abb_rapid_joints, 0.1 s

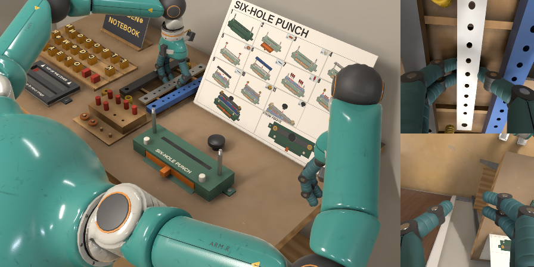R joints 152 112 -93 111 -66 112 109, 381 -413 213, 0 0 -100, -25 97 0, 40, tips 0 -29 146, 12 28 146, -12 28 146. L joints 124 64 -96 75 -74 80 -52, 622 250 23, 0 0 -100, 3 -100 0, 21, tips 0 20 145, 12 -18 146, -12 -18 146. Torso joints 349. Base. Camera -252 -721 909, 55 54 -64, 71 -71 1
T_ROB_R: MoveAbsJ [152.4,112.2,-92.8,111.3,-66.1,112.1,109.1], vmax, fine, tool0;
T_ROB_R: g_MoveTo 40.1;
T_ROB_R: Set_thumb [0.0,-29.0,145.6];
T_ROB_R: Set_index [11.5,28.2,146.5];
T_ROB_R: Set_middle [-11.5,28.2,146.5];
T_ROB_L: MoveAbsJ [124.5,63.7,-96.2,75.2,-73.6,80.4,-52.5], vmax, fine, tool0;
T_ROB_L: g_MoveTo 21.4;
T_ROB_L: Set_thumb [0.0,20.1,144.7];
T_ROB_L: Set_index [11.5,-18.4,146.5];
T_ROB_L: Set_middle [-11.5,-18.4,146.3];
Set_torso [349.0];
Set_base [0.0,0.0,0.0];

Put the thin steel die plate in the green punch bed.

T_ROB_R: MoveAbsJ [152.4,112.3,-92.8,111.4,-66.1,112.2,109.0], vmax, fine, tool0;
T_ROB_R: g_MoveTo 40.3;
T_ROB_R: Set_thumb [0.0,-29.3,145.7];
T_ROB_R: Set_index [11.5,28.4,146.8];
T_ROB_R: Set_middle [-11.5,28.4,146.7];
T_ROB_L: MoveAbsJ [125.7,64.0,-95.8,75.5,-73.2,81.9,-51.7], vmax, fine, tool0;
T_ROB_L: g_MoveTo 6.7;
T_ROB_L: Set_thumb [0.0,-12.4,127.4];
T_ROB_L: Set_index [11.5,8.5,134.6];
T_ROB_L: Set_middle [-11.5,7.4,134.5];
Set_base [-0.1,0.1,0.0];
